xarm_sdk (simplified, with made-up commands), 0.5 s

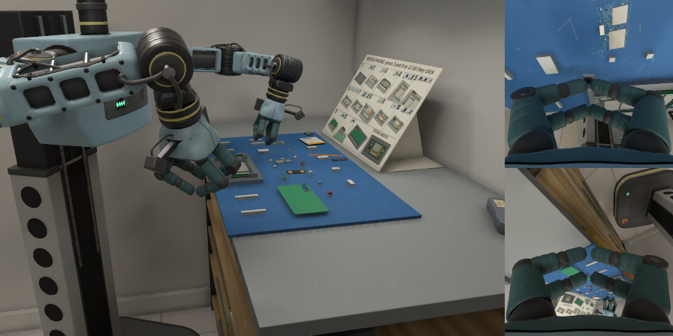R 418 -320 139, 6 33 -94, -98 19 0, 4, tips 19 -10 109, 19 10 109, -19 9 109, -19 -10 109. L 378 236 51, -31 -10 -95, 31 -95 0, 3, tips 19 9 110, 19 -10 110, -19 -7 108, -19 6 108. Base. Camera 651 -918 401, -23 91 -33, 97 24 -1
right.set_servo_cartesian([418.0, -320.2, 139.1, -179.9, 19.9, -100.8])
right.set_gripper_position(28)
right.move_thumb(18.6, -9.8, 109.2)
right.move_index(18.6, 10.1, 109.1)
right.move_middle(-18.6, 9.5, 108.7)
right.move_ring(-18.6, -10.3, 108.9)
left.set_servo_cartesian([378.2, 236.3, 50.9, -179.7, 18.9, 18.0])
left.set_gripper_position(22)
left.move_thumb(18.5, 9.4, 109.5)
left.move_index(18.6, -9.8, 109.8)
left.move_middle(-18.6, -6.7, 108.0)
left.move_ring(-18.6, 6.5, 108.0)
base.move(0.0, 0.0, 0.0)

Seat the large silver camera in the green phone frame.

right.set_servo_cartesian([418.2, -320.1, 139.0, -179.9, 19.8, -100.8])
right.set_gripper_position(30)
right.move_index(18.6, 11.0, 109.3)
right.move_middle(-18.6, 9.5, 108.6)
right.move_ring(-18.6, -10.4, 108.8)
left.set_servo_cartesian([306.8, 178.3, 35.0, -180.1, 19.9, 25.9])
left.set_gripper_position(0)
left.move_thumb(18.5, 6.3, 107.5)
left.move_index(18.6, -4.8, 106.0)
left.move_middle(-18.6, -5.7, 107.4)
left.move_ring(-18.6, 5.5, 107.4)
